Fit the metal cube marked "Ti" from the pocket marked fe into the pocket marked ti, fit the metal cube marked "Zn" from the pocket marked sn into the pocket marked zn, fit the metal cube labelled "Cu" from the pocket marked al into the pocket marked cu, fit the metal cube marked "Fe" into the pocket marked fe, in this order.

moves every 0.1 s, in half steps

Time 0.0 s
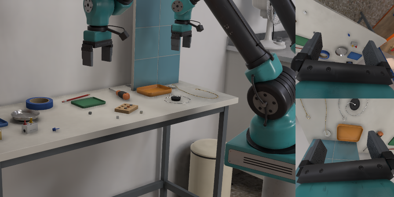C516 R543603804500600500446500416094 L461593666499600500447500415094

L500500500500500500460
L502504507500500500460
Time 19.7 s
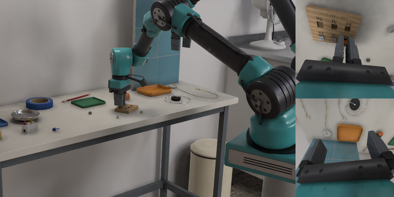C516 R543603804500600500446500416094 L476653742500600500460500408009

L500508500
L500508500
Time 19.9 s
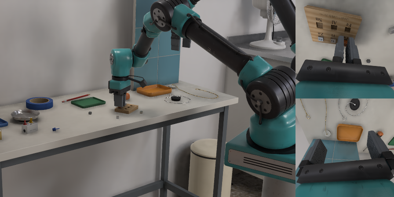C516 R543603804500600500446500416094 L476654742500600500460500408009

L500508500
hold
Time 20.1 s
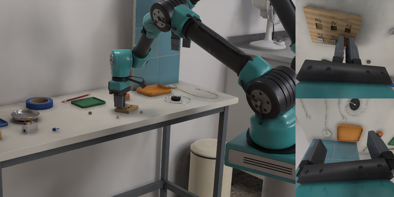C516 R543603804500600500446500416094 L476655742500600500460500408009

hold
hold
L500502500
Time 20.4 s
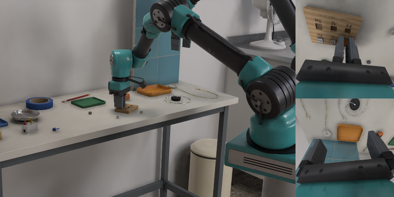C516 R543603804500600500446500416094 L476655742500600500460500408009

hold
L500504500
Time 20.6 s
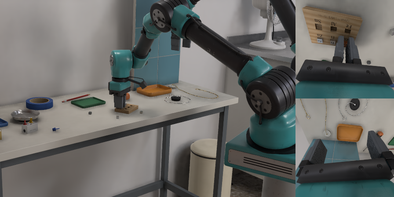C516 R543603804500600500446500416094 L476655742500600500460500408009

L500502500500500500510
L500502500500500500507
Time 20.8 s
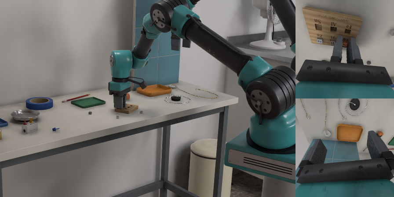C516 R543603804500600500446500416094 L476655742500600500460500408016

hold
hold
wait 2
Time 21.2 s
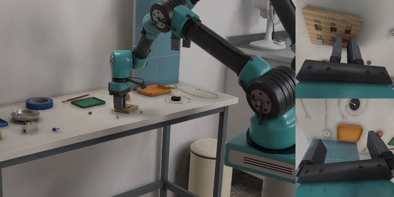C516 R543603804500600500446500416094 L476656742500600500460500408016

L500496500
L500490500
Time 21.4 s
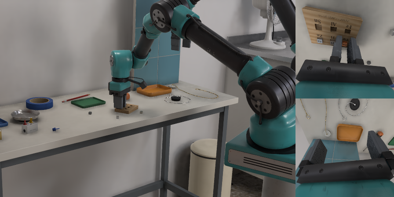C516 R543603804500600500446500416094 L476655742500600500460500408016

L500486500
L498486499500500500508
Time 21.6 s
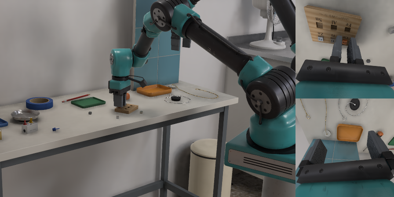C516 R543603804500600500446500416094 L476653742500600500460500408017

L487484494
L473484487
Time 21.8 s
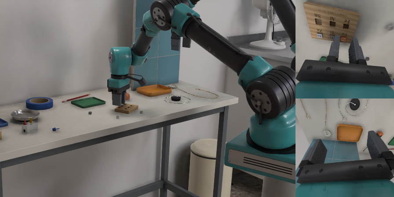C516 R543603804500600500446500416094 L475651741500600500460500408024

L451486476
L433492468500502500500
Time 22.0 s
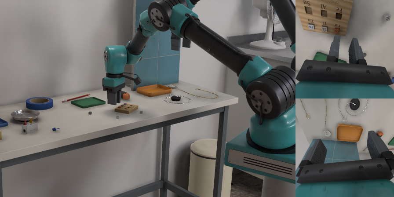C516 R543603804500600500446500416094 L469650738500600500460500409024

L420496460
L419500459
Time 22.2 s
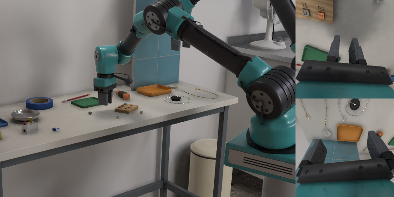C516 R543603803500600500446500416094 L460650733500600500459500409024

L427502464
L438506470
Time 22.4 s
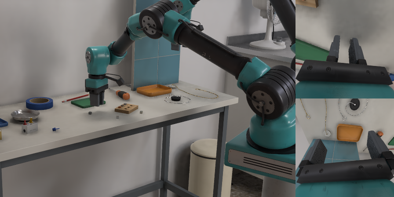C516 R543603804500600500446500416094 L452650729500600500459500409024

L459510478500502500500
L475514488
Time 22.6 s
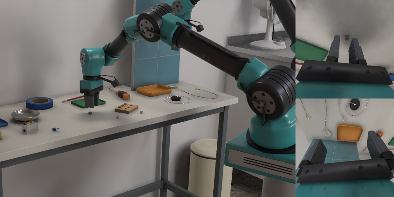C516 R543603804500600500446500416094 L448651727500600500458500409024

L487512494
hold
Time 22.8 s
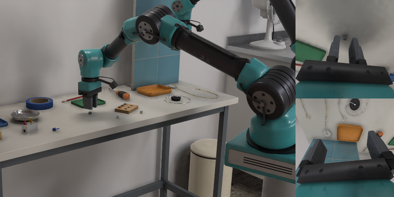C516 R543603804500600500446500416094 L447652727500600500458500409024

hold
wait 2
L500510500
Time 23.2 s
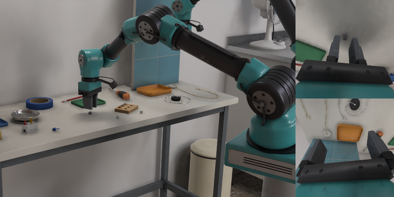C516 R543603804500600500446500416094 L447652727500600500458500409024

L500518500501500503500
L500518500
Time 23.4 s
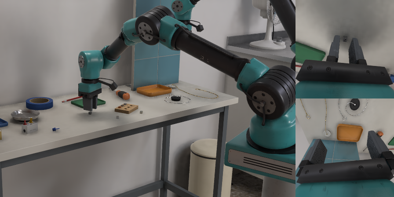C516 R543603804500600500446500416094 L447655727500600500458500409024

L498512499
L498512499
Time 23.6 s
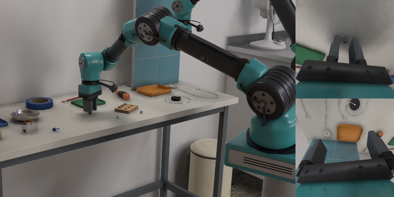C516 R543603804500600500446500416094 L447656727499600501458500409024

L500510500
L502508501
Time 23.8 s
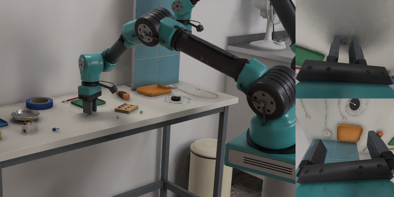C516 R543603804500600500446500416094 L447657727499600501458500409024

hold
L500502500
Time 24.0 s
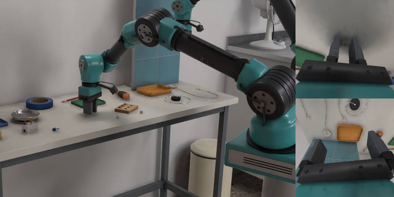C516 R543603804500600500446500416094 L447657727499600501458500409024

L500502500500500500476
hold
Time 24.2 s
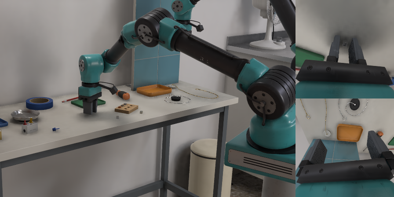C516 R543603804500600500446500416094 L447658727499600501458500409019

hold
hold
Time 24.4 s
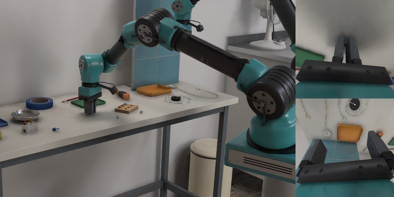C516 R543603804500600500446500416094 L447658727499600501458500409009

hold
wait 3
L500494500
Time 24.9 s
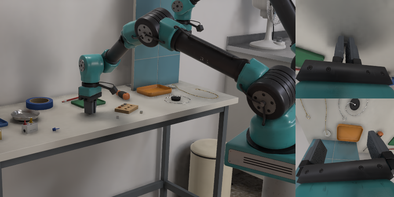C516 R543603804500600500446500416094 L447658727499600501458500409009

L500486500
L500476500
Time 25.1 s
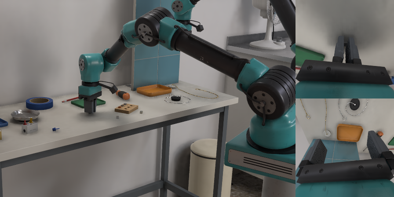C516 R543603804500600500446500416094 L447656727499600501458500409009

L502472501
L515472505
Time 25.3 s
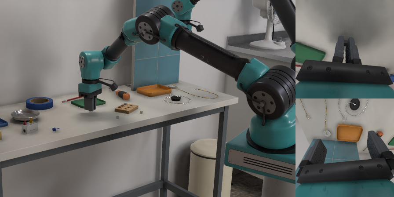C516 R543603804500600500446500416094 L447653727499600501458500409009

L532476510
L558482521
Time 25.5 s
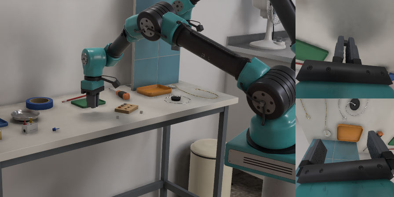C516 R543603804500600500446500416094 L451651728499600501458500409009

L582486526498498499500
L597492533
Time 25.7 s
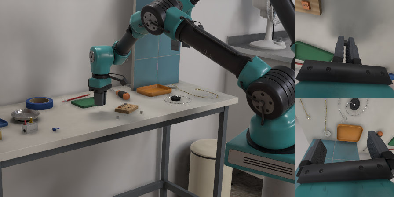C516 R543603804500600500446500416094 L460649731499600500458500409009

L593498530
L586502527501498498500
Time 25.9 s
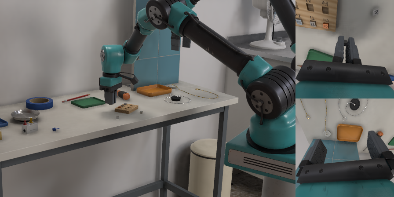C516 R543603804500600500446500416094 L470649735499600500459499409009

L574504524
L555512518
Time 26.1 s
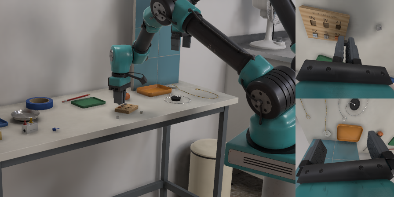C516 R543603804500600500446500416094 L478649737499600500460500409009

L534520511
L515520505
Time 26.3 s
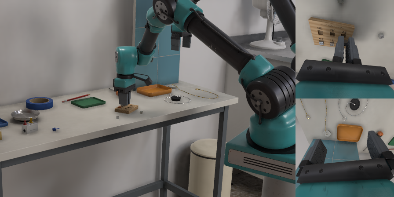C516 R543603804500600500446500416094 L482651739500600500460500409009

L504514501
hold
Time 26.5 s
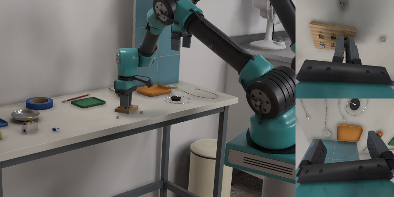C516 R543603804500600500446500416094 L483653739500600500460500409009

hold
L500500500
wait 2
L500504500
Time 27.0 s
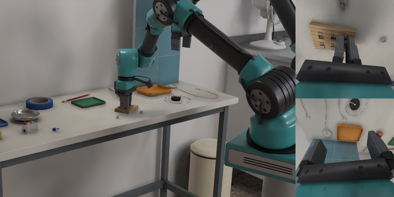C516 R543603804500600500446500416094 L483653739500600500459500409009

L500506500
L500508500
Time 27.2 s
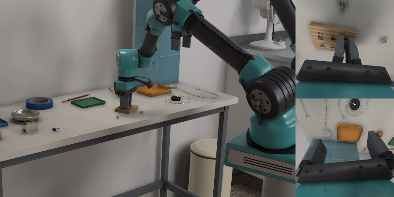C516 R543603804500600500446500416094 L483654739500600500459500409009

L500506500
L500504500
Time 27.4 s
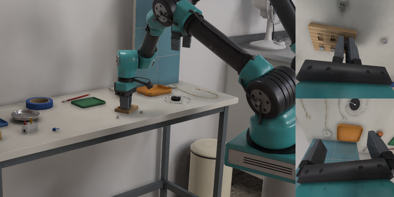C516 R543603804500600500446500416094 L483655739500600500460500409009

hold
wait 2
L500502500
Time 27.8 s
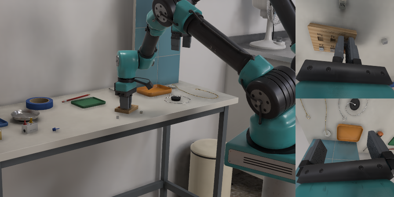C516 R543603804500600500446500416094 L483655739500600500460500409009

L500504500
hold
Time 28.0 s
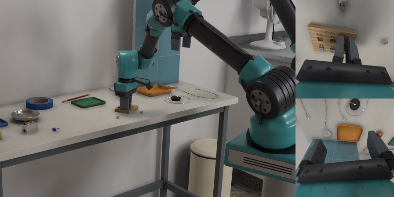C516 R543603804500600500446500416094 L483655739500600500459500409009

L500502500500500500510
L500502500500500500507
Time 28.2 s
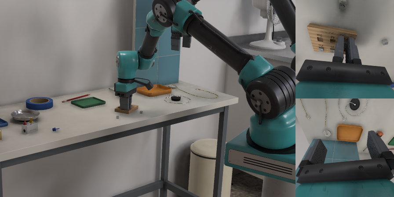C516 R543603804500600500446500416094 L483655739500600500459500409009

hold
hold
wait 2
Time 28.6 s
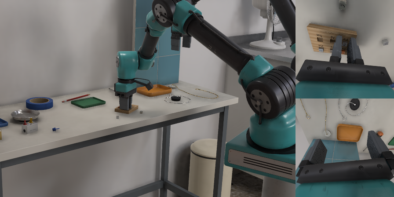C516 R543603804500600500446500416094 L483656739500600500460500409016

L500494500
L500488500
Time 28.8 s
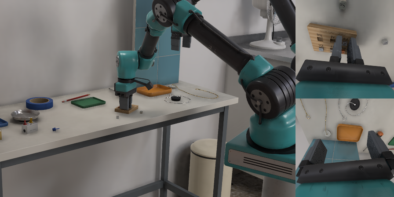C516 R543603804500600500446500416094 L483655739500600500460500409016

L500478500
L500468500500500500540
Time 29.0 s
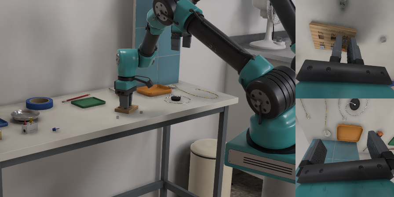C516 R543603804500600500446500416094 L483652739500600500459500409016

L506452496500500500540
L513442492500500500540
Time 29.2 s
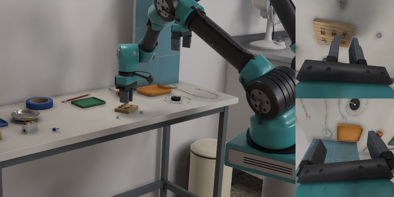C516 R543603804500600500446500416094 L484646738500600500460500409029

L518428489500500500535
L521420488
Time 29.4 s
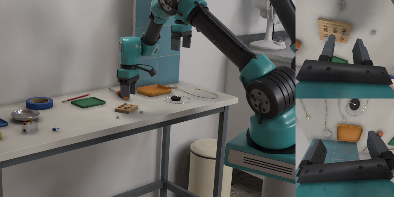C516 R543603804500600500446500416094 L486638737499600501460500409047

L518424489
L515442492
